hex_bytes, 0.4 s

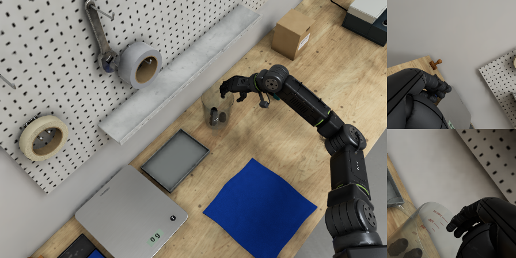R 108 1059 786, -18 97 16, -94 -22 25, 43, tips 13 14 104, 18 69 106, 3 69 105, -10 70 102, -23 72 92. L -38 927 -69, 8 -3 100, 95 -29 -9, 81, tips 13 10 103, 18 -89 104, 3 -89 105, -11 -90 102, -24 -88 86. Camera 1232, -2 85 53, 100 3 0

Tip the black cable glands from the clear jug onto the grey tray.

83479E9D98008008006C08007D37FC7FF81380080080D8008008008008008008008018057FF800800800000800800800800800800800800800800800800800800800
